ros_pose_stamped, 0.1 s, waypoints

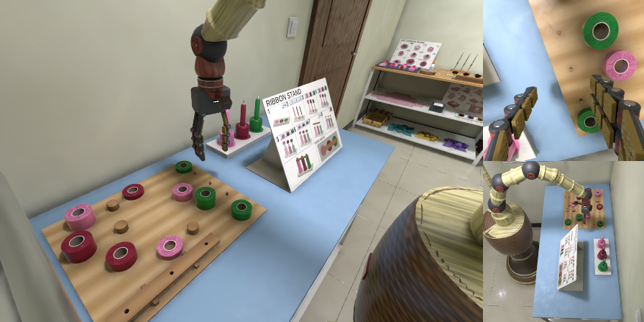R 673 -29 913, 0 -1 -100, 38 93 -1, 70. Base. Camera 288 416 1262, 44 -70 -55, -83 -56 5
pose: {position: {x: 0.6726, y: -0.0293, z: 0.9128}, orientation: {x: -0.192, y: -0.981, z: 0.005, w: 0.001}}
gripper: {position: 0.0698}
base: {forward: 0.0000, left: 0.0000, turn_left: 0.000}

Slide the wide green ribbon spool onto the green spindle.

pose: {position: {x: 0.6306, y: 0.0545, z: 0.8786}, orientation: {x: -0.185, y: -0.983, z: 0.000, w: 0.001}}
base: {forward: 0.0001, left: 0.0006, turn_left: 0.000}
